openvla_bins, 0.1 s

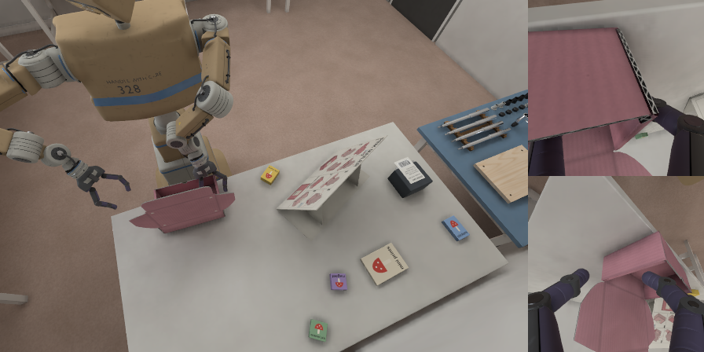R -527 77 951, 52 60 60, 40 -80 45, 61, tips 0 -39 146, 0 38 146. L -193 68 1083, 37 80 48, 90 -44 3, 46, tips 0 32 146, 0 -30 146. Base. Camera 1023, 2 -48 -88

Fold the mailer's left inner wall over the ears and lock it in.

128 128 128 128 128 128 123 128 128 128 128 128 128 128 128 128 128 128 128 122 128 127 128 128 128 128 128 128 128
